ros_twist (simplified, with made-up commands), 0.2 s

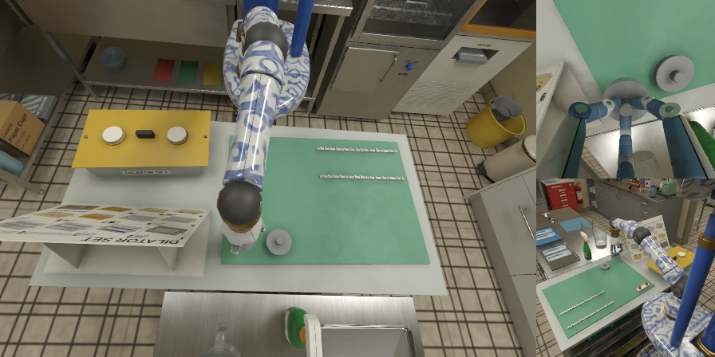R 685 -16 100, 1 1 -100, 75 67 1, 17, tips 0 -16 146, 15 9 146, -14 8 146. Base. Camera 811 1 732, -42 7 -91, -2 100 8

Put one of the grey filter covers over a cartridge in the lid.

twist: {linear: {x: -0.111, y: -0.058, z: 0.178}, angular: {x: 0.00, y: 0.00, z: 0.00}}
gripper: {position: 0.002}
thumb: {thumb_x: 0.000, thumb_y: 0.000, thumb_z: 0.000}
index: {index_x: 0.000, index_y: 0.000, index_z: 0.000}
middle: {middle_x: 0.000, middle_y: 0.000, middle_z: 0.000}
cmd_vel: {linear: {x: 0.000, y: 0.000}, angular: {z: 0.00}}
